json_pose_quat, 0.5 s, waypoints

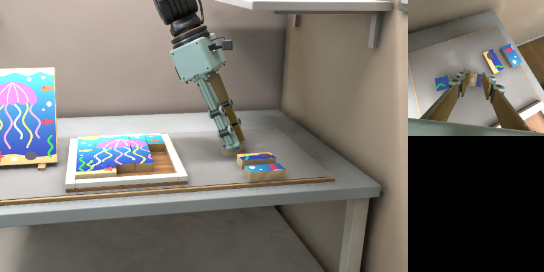R 796 -556 797, -22 -38 -90, -87 50 -1, 38. Base. Camera -298 -250 1164, 93 -20 -31, -20 -98 2
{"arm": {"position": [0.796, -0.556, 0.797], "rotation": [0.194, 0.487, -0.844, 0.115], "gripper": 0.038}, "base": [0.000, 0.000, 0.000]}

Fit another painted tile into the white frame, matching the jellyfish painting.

{"arm": {"position": [0.795, -0.554, 0.826], "rotation": [0.195, 0.476, -0.850, 0.113], "gripper": 0.029}}
